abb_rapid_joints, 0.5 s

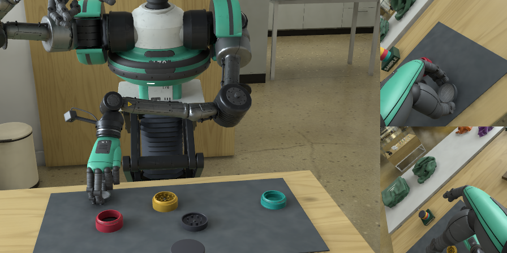R joints 109 59 -52 124 -109 95 -46, 491 -151 455, 55 65 -52, 65 -73 -22, 96, tips 15 -12 123, 24 105 124, 6 106 125, -10 40 66, -22 39 60. L joints 64 -1 -74 86 17 -87 67, 488 -160 15, 0 0 -100, -99 16 0, 41, tips 15 -17 125, 24 -72 126, 6 -73 126, -10 -40 66, -21 -39 60. Torso joints 201. Camera 1527 -17 590, -93 7 -36, 8 100 -1
T_ROB_R: MoveAbsJ [108.8,58.9,-51.7,124.4,-108.6,94.6,-46.4], vmax, fine, tool0;
T_ROB_R: g_MoveTo 96.0;
T_ROB_R: Set_thumb [15.0,-12.3,123.0];
T_ROB_R: Set_index [23.7,105.4,124.3];
T_ROB_R: Set_middle [6.1,106.3,125.3];
T_ROB_R: Set_ring [-9.7,39.9,66.3];
T_ROB_R: Set_little [-21.6,39.4,60.0];
T_ROB_L: MoveAbsJ [63.6,-1.2,-74.4,86.5,17.1,-86.8,66.9], vmax, fine, tool0;
T_ROB_L: g_MoveTo 40.9;
T_ROB_L: Set_thumb [14.8,-16.7,124.8];
T_ROB_L: Set_index [23.9,-72.3,125.8];
T_ROB_L: Set_middle [6.1,-73.0,125.7];
T_ROB_L: Set_ring [-9.7,-40.2,66.1];
T_ROB_L: Set_little [-21.3,-39.1,59.6];
Set_torso [201.3];

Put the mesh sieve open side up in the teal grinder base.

T_ROB_R: MoveAbsJ [108.9,58.8,-51.8,124.4,-108.7,94.7,-46.4], vmax, fine, tool0;
T_ROB_R: Set_thumb [14.9,-12.0,123.1];
T_ROB_R: Set_index [23.8,105.4,124.3];
T_ROB_R: Set_middle [5.4,106.3,125.3];
T_ROB_R: Set_ring [-9.7,40.2,66.0];
T_ROB_R: Set_little [-21.5,39.4,59.9];
T_ROB_L: MoveAbsJ [63.7,7.3,-70.4,96.6,19.9,-89.9,63.8], vmax, fine, tool0;
T_ROB_L: g_MoveTo 23.8;
T_ROB_L: Set_thumb [16.1,-34.1,121.4];
T_ROB_L: Set_index [22.6,-63.6,123.4];
T_ROB_L: Set_middle [6.1,-63.3,123.2];
T_ROB_L: Set_ring [-9.6,-40.2,60.7];
T_ROB_L: Set_little [-20.2,-40.1,54.3];
